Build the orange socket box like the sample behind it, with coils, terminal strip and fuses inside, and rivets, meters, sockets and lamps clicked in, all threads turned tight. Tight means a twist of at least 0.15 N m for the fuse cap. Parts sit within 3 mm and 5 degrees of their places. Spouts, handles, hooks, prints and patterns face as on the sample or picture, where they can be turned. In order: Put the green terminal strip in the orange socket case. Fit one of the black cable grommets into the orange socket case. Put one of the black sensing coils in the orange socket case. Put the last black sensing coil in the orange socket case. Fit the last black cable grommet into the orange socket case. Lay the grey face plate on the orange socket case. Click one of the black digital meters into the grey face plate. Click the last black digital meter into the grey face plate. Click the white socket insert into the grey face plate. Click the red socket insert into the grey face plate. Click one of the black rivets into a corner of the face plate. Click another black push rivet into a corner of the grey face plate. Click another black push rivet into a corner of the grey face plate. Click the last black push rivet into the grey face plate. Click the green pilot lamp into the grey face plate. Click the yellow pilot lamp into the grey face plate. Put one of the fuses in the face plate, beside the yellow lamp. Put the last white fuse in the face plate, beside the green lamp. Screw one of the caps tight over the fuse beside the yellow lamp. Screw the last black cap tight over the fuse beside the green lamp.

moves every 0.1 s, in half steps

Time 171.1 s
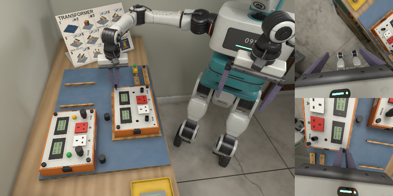C546 R468672434500600500401500484013e492613504 L582624366500600500410500544128e656571364

R502508500
R502514500
R500516500
R500516500
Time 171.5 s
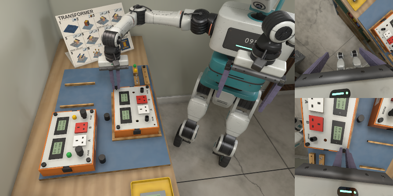C546 R468675434500600500401500484013e492613504 L583624366500600500410500544128e656571364

R500518500
R500522500
R500526500
R500534500
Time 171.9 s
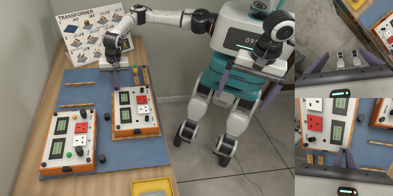C546 R468677434499600499401499485013e492613505 L583624367499600500410500544128e656571364

R500538500
R498522500
R498506500
R500502500
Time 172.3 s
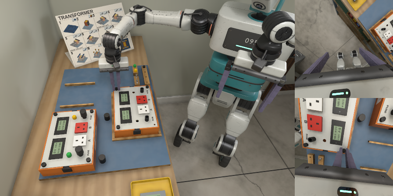C546 R468677434500600500401500484013e492614505 L583624366500600500410500544128e656571364

hold
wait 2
R498500500500500500513
hold
hold
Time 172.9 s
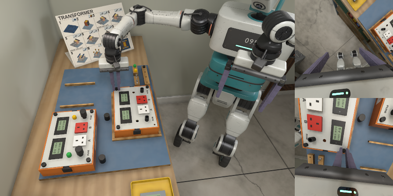C546 R468677434500600500401500484013e492614505 L583624366500600500410500544128e656571364

hold
hold
hold
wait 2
R502480500
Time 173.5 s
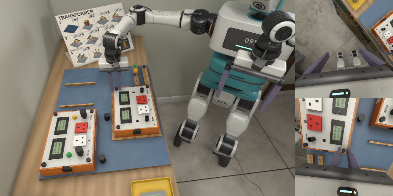C546 R468677434500600500401500484026e492614505 L582624366500600500410500544128e656571364

R506460504500500500508
R520460534500496500500
R537472567500492500500
R548486586500490500500
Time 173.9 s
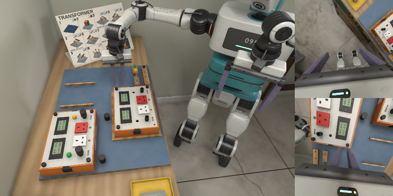C546 R472669441499600500402499481026e495608513 L582624366500600500410500544128e656571364

R551500592500488498500e551452594
R553506592500488498500e560460589
R553506590500488498500e568458583
R553506590500488498500
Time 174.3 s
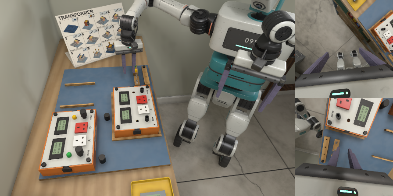C546 R484670462499600500404499472034e509598533 L582624367500600500410500544128e656571364

R551506592500488498500
R551506590500490498500
R549508590502490500500e596476559
R546518584502490500500e591490549
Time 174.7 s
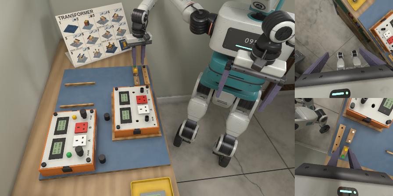C546 R495671482499600500407499464034e529590548 L582624366500600500410500544128e656571364

R541530571500490498500
R526540548
R514542523502498498500
R505526508
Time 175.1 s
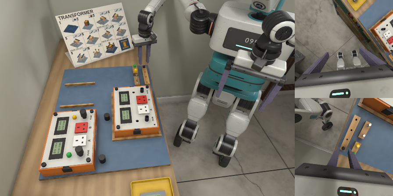C546 R502679493500600500409500460034e541589553 L583624367500600500410500544128e656571364

R500508502
hold
hold
R500514500
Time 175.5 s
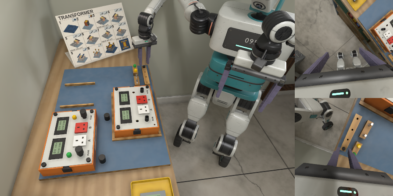C546 R502681493500600500408500460034e540589553 L582624366500600500410500544128e656571364

R502526500
R502526500
R500518500
R500510500
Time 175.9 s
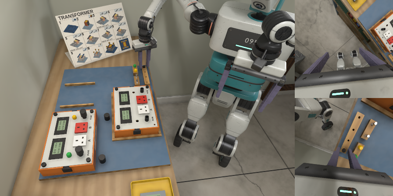C546 R502686493500600500408500460034e538589553 L582624366500600500410500544128e656571364

hold
hold
R500498500500500502472
hold
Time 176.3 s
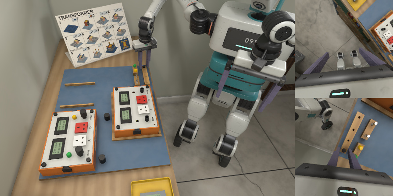C546 R502686493499600500408500460034e538589553 L582624366500600500410500544128e656571364

R500500500
hold
hold
hold
hold
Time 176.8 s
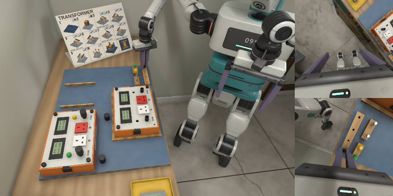C546 R502686493499600500408500460013e538589553 L582624366500600500410500544128e656571364

hold
R500470500e514500505
R500440496e521496508
R504428474500498498500e502492500
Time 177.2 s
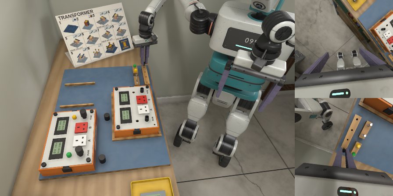C546 R502677492499600500408499460013e541589554 L583624367500600500410500544128e656571364

R506430448500496498500e471496488
R510454423500494498500e436506473
R511480403500492500500e405514455
R512492393500492500500e390524440
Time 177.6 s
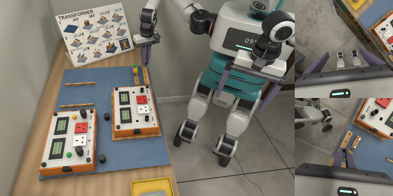C546 R504669474499600501411500455013e528590547 L583624367500600500410500544128e656571364

R512494391498494500500e391536426
R512492393498494500500
R512492395500492500500
R512494395500492500500
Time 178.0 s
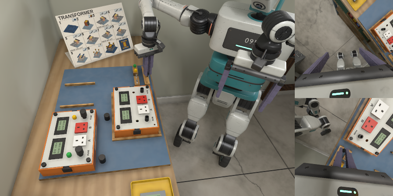C546 R507667450500600501413500450013e504599528 L582624366500600500410500544128e656571364

R514494393498492500500
R514494393498492500500
R512494393500492500500
R512492393500492500500
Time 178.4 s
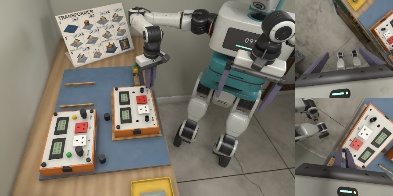C546 R510665427500600501416501446013e491614500 L582624366500600500410500544128e656571364

R512492395498494502500e489534379
R514494395498494502500e496512391
R514494395498492500500e502488398
R512494393498492500500e507470404
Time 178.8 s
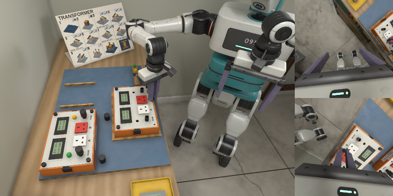C546 R513664403500600501419501441013e490618474 L582624366500600500410500544128e656572364

R512494395498492500500e515470409
R509510402498492502500
R508528414498494502500
R506540444
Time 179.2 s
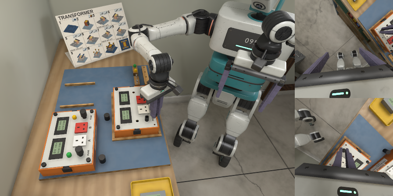C546 R515667383500600502422501438013e495615454 L582624366500600500410500544128e656571364

R502542474496498500500
R499528492
hold
hold
hold
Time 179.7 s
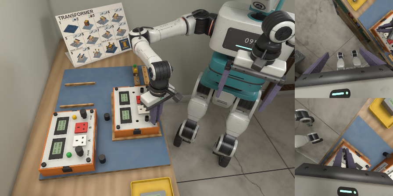C546 R515672381500600500422500437013e496617453 L582624366500600500410500544128e656571364

R500506500
R498510500
R498514500
R498516500
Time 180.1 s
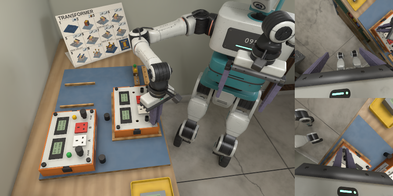C546 R515673381500600500422500437013e496618453 L582624366500600500410500544128e656571364

R500516500
R500518500
R500522500
R498526500
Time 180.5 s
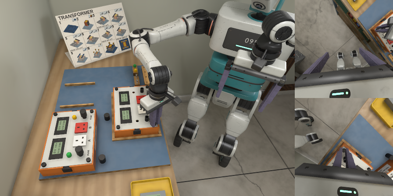C546 R515676381500600500422500437013e496619453 L583624367500600500410500544128e656571364

R498536500
R498538500
R498522500
R498506500
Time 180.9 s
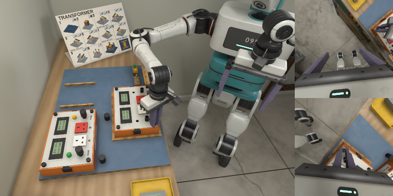C546 R515677381500600499422499437013e496620453 L583624367500600500410500544128e656571364

R498502500
hold
hold
hold
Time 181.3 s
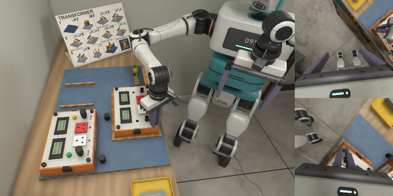C546 R515677381500600500422500437013e496620453 L583624366500600500410500544128e656571364

R498502500502500500513
hold
hold
hold
hold
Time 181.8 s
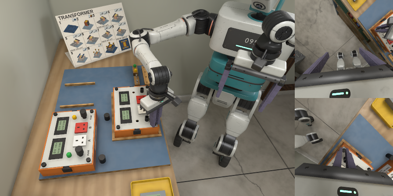C546 R515677381500600500422500437013e496619453 L583624367500600500410500544128e656571364

hold
hold
hold
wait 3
R500478500
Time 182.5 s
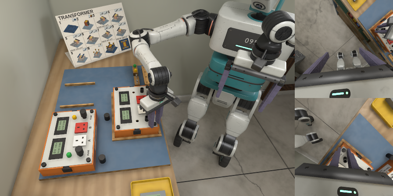C546 R515677381500600501422500437026e496619453 L582624366500600500410500544128e656571364

R500456504498500500514
R494446530498498500500
R485448563500496500500
R479468587502494500500
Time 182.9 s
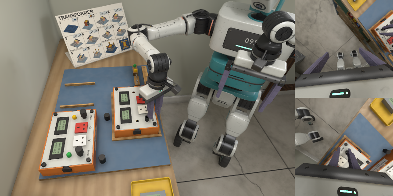C546 R513666388500600499423499436040e493615459 L583624366500600500410500544128e656571364

R477492599502492500500
R476506603502492498500
R474506604500494498500
R476506605500494498500
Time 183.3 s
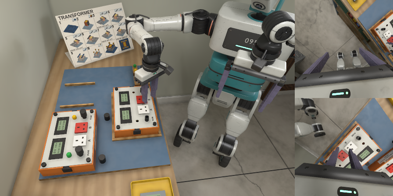C546 R508666410500600499427499432040e489614482 L582624366500600500410500544128e656571364

R476506605502492500500
R476506605502492500500
R474506602502494498500
R474504602502494498500
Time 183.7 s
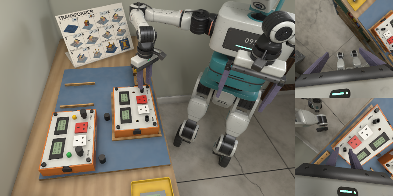C546 R502667434500600499431499428040e493610508 L582624366500600500410500544128e656571364

R474504602502492500500
R476506605502492500500
R476506605500494500500e569474597
R474504602500494500500
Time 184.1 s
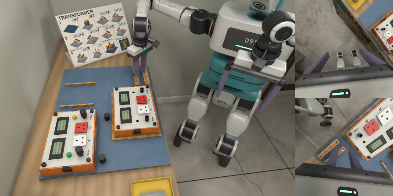C546 R496668457500600500435500424040e507602532 L582624366500600500410500544128e656571364

R474504602500494500500
R474506604502494500500
R476506603502494500500
R477518595502494500500e567494543
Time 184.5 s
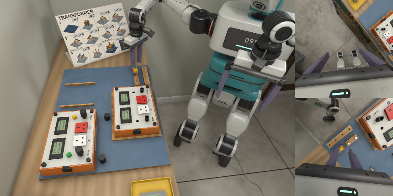C546 R491669480500600499439499421040e525598547 L582624366500600500410500544128e656571364

R480530583502494500500
R486538553
R492540525502498500500
R497526510
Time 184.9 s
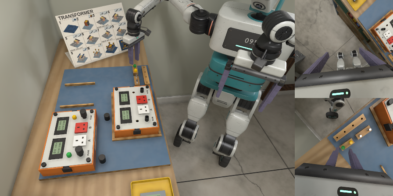C546 R488677492500600500441500419040e532598552 L583624366500600500410500544128e656571364

R500508502
hold
hold
R504516500
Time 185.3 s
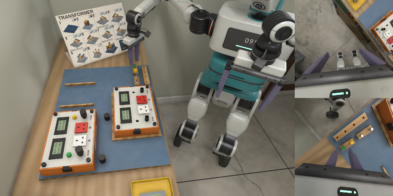C546 R488678493500600500441500419040e532597551 L582624366500600500410500544128e656571364

R508530501
R506530500
R502522500
hold
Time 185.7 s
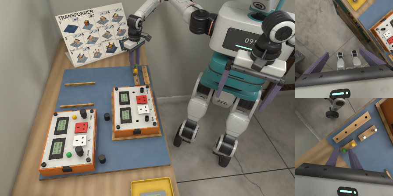C546 R489684493500600500441500419040e531597551 L582624366500600500410500544128e656571364

hold
R498500500500500502467
Re502508502
hold
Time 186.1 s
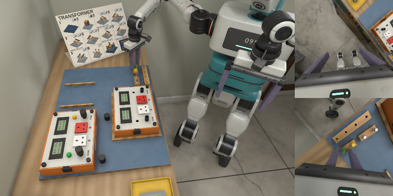C546 R488685493499600500441500419040e531598551 L582624366500600500410500544128e656571364

hold
hold
hold
hold
hold
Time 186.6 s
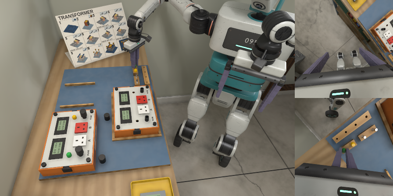C546 R488685493499600500441500419016e532598551 L582624366500600500410500544128e656571364

R500468500
R500434496
R504422478500498498500
R503428454500496498500e471502486
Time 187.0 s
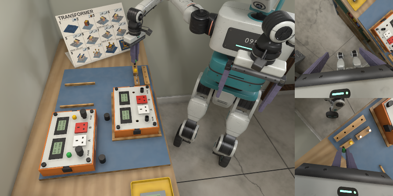C546 R489673491499600500442500419016e532597551 L583624367500600500410500544128e656571364

R504454424500494500500e442512470
R507480404500494500500
R508492396500494500500
R506494396498492500500
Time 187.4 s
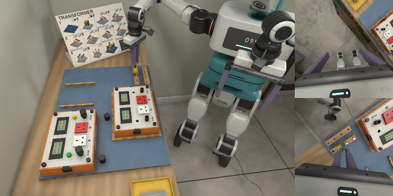C546 R490666471499600501445500416016e517599541 L582624366500600500410500544128e656571364

R506494398498492500500
R508494396498492500500
R508494396500492500500
R506494398500494500500
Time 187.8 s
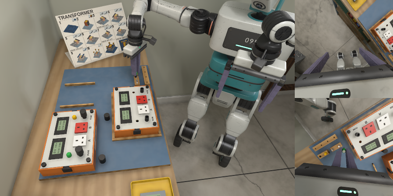C546 R492665448500600501451500413016e500605522 L582624366500600500410500544128e656571364

R506494398498494500500
R508494398498492500500
R508494398500492502500
R506494398500492502500
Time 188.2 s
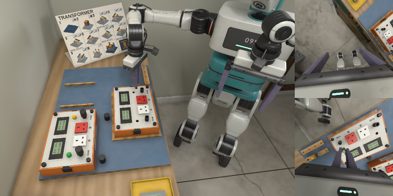C546 R493663426500600501455501411016e491612499 L582624366500600500410500544128e656571364

R506494398498492500500e488512397
R508494398498494500500
R508492398498494502500
R507498400498492502500
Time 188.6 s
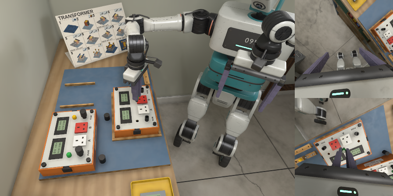C546 R495662403500600501460501408016e490614475 L582624366500600500410500544128e656571364

R505512408498492502500
R504528422498494502500
R502540450
R500542476
